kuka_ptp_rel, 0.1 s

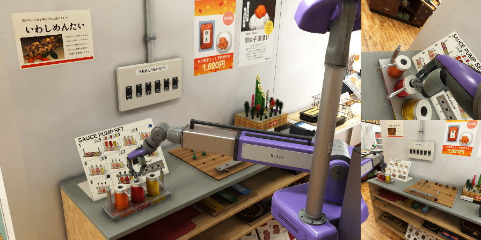R joints -50 92 187 1 -55 -2, 538 610 157, 0 1 -100, 63 78 1, 12, tips 15 34 122, 23 62 123, 5 61 123, -8 28 65, -17 31 57. Torso joints 630. Base. Camera -790 948 925, 86 -35 -36, -38 -92 0

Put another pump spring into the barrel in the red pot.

GRIP(0.3)
